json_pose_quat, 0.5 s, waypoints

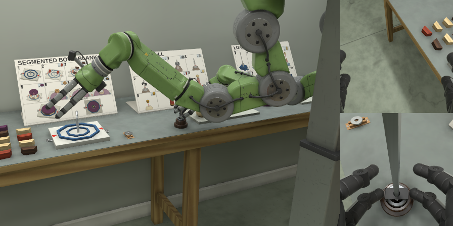R 606 70 58, 43 64 -64, 83 -55 0, 44, tips 18 -30 146, 18 30 147, -18 26 145, -18 -26 145. L 406 636 255, 43 61 -67, 82 -58 0, 126, tips 18 74 147, 18 -74 147, -18 -74 147, -18 74 147. Base. Camera -634 949 603, 78 -52 -34, -55 -83 2
{"right": {"position": [0.606, 0.070, 0.058], "rotation": [0.198, -0.799, -0.429, -0.372], "gripper": 0.044, "thumb": [0.018, -0.030, 0.146], "index": [0.018, 0.030, 0.147], "middle": [-0.018, 0.026, 0.145], "ring": [-0.018, -0.026, 0.145]}, "left": {"position": [0.406, 0.636, 0.255], "rotation": [0.189, -0.811, -0.420, -0.361], "gripper": 0.126, "thumb": [0.018, 0.074, 0.147], "index": [0.018, -0.074, 0.147], "middle": [-0.018, -0.074, 0.147], "ring": [-0.018, 0.074, 0.147]}, "base": [0.000, 0.000, 0.000]}

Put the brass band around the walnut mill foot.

{"right": {"position": [0.590, 0.045, 0.069], "rotation": [0.201, -0.798, -0.427, -0.374], "gripper": 0.052, "thumb": [0.018, -0.036, 0.146], "index": [0.018, 0.036, 0.147], "middle": [-0.018, 0.036, 0.147], "ring": [-0.018, -0.035, 0.146]}}
